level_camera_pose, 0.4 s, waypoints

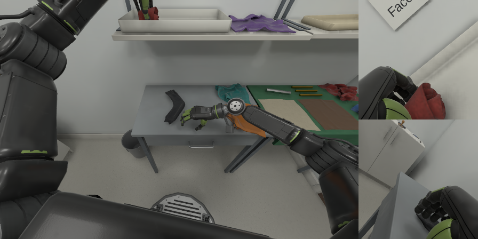R 54 470 353, -37 93 7, -91 -37 16, 62, tips 15 8 124, 21 85 126, 4 85 125, -13 86 121, -28 88 109. L -125 109 652, 4 90 43, -9 43 -90, 22, tips 15 -28 125, 21 -66 125, 4 -64 125, -13 -60 122, -28 -61 109. Base. Head 10 50. Camera 1301, 0 77 64, 100 0 0
R513617338463593507409463516062t500500500i500500500m500500500r500500500l500500500 L469527413504590543491543410022t500500500i500500500m500500500r500500500l500500500 B500500500 E500500

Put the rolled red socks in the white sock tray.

R513617338464593507409463516062 L468528411504591541491541409020t500498500i500502500m500501500
